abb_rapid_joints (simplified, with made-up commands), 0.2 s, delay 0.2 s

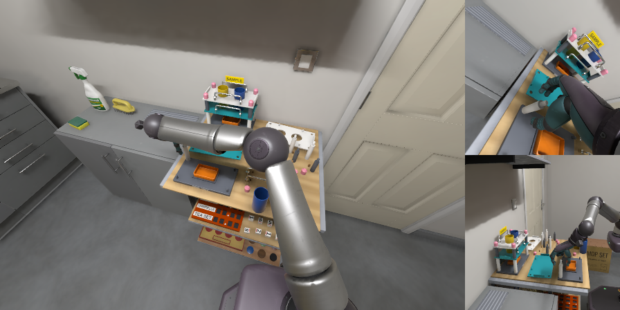R joints -37 60 50 57 97 -75 -92, 493 533 951, 3 -2 -100, 100 0 3, 57, tips 15 9 124, 24 81 125, 5 82 125, -10 41 60, -22 41 54. Torso joints 634. Base. Camera 18 179 1517, 64 19 -75, 28 -96 0
MoveAbsJ [-37.2,60.1,50.5,57.1,97.1,-75.1,-92.4], v10, fine, tool0;
g_MoveTo 57.4;
Set_thumb [15.0,8.6,124.1];
Set_index [24.0,80.5,125.4];
Set_middle [5.4,81.6,125.0];
Set_ring [-9.9,41.3,59.5];
Set_little [-21.9,40.5,53.9];
Set_torso [633.6];
Set_base [0.0,0.0,0.0];

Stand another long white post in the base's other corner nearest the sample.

MoveAbsJ [-28.8,53.5,53.1,63.8,99.6,-74.2,-95.4], v200, fine, tool0;
g_MoveTo 73.2;
Set_thumb [14.9,2.1,123.9];
Set_index [23.3,90.9,125.5];
Set_middle [6.4,90.8,125.3];
Set_ring [-9.9,40.2,65.2];
Set_little [-21.7,39.8,58.2];
Set_base [-0.1,0.1,0.0];
